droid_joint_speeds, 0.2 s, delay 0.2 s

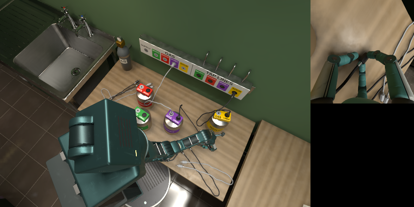R joints 9 17 61 7 -45 127, 522 -124 20, 3 -42 -91, -85 -49 20, 26, tips 0 -20 152, 20 11 153, -18 10 152. Torso joints 772. Base. Camera 105 -143 1293, 20 35 -91, 84 -54 -2

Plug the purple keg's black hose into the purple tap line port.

[-0.23, -0.01, -0.13, -0.73, 0.21, 0.49, 0.85, 0.000, 0.000, 0.000, 0.000, 0.000, 0.000, -0.017, 0.005, 0.000, 0.000, 0.000, 0.000, 0.00]
